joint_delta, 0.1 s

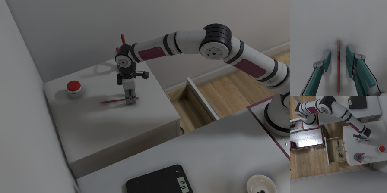R joints 29 48 -10 69 9 61 -22, 900 -365 759, 3 -2 -100, 29 96 -1, 35. Torso joints 196. Camera 1142 553 1902, -20 -60 -77, -91 40 -7

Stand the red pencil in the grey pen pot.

R499501500498500502501465
